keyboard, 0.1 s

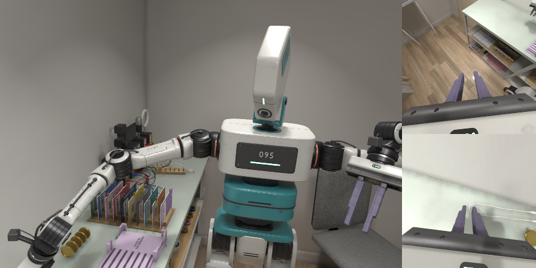R -506 697 639, -56 83 1, 1 0 100, 17. L 412 398 604, -39 82 -42, -73 0 69, 30. Base. Camera 767, 2 29 96, 100 -5 0

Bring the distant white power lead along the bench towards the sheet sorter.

R> a7 f8 w2 e1
